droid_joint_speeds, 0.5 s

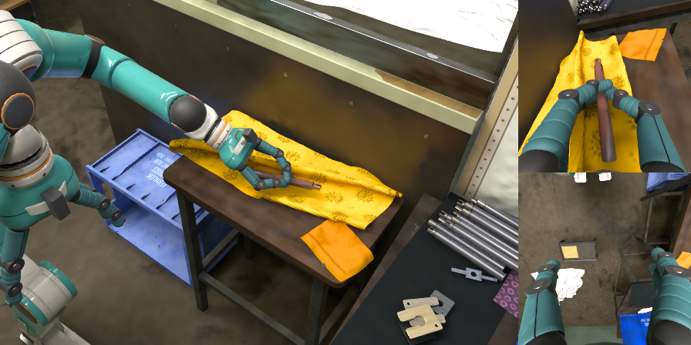R joints 130 25 -51 93 95 -115 8, 432 80 256, 0 0 -100, 0 100 0, 126, tips 0 -75 146, 12 74 147, -12 74 147. L joints -3 43 28 124 18 -39 110, 449 533 3, 82 27 -50, 15 -95 -27, 0, tips 0 8 144, 12 3 143, -12 -16 147. Torso joints 220. Camera 839 -62 778, -42 54 -73, 80 60 0

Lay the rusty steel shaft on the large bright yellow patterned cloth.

[0.00, 0.00, 0.00, 0.00, 0.00, 0.00, 0.00, 0.00, 0.000, 0.000, 0.000, 0.000, 0.000, 0.000, 0.000, 0.000, 0.000, 0.03, -0.06, -0.05, -0.05, -0.05, 0.05, -0.02, 1.00, 0.000, 0.000, 0.000, 0.000, 0.000, 0.000, 0.000, 0.000, 0.000, 0.000]
